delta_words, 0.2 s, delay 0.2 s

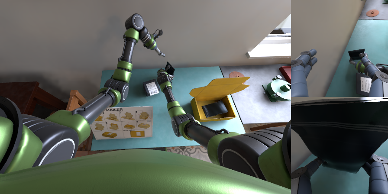R 202 822 612, 56 65 52, 68 0 -73, 65, tips 0 -41 146, 12 41 147, -12 42 147. L 91 538 622, 54 68 50, 38 33 -86, 113, tips 0 66 146, 12 -65 147, -12 -64 147. Base. Camera 1692, 0 91 43, 100 0 0

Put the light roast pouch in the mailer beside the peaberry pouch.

R up 38 near 1 tipaway 0 close 3t500501500i500499500m500498500 L near 1 open 1t500499500i500500500m500500500 B500500500
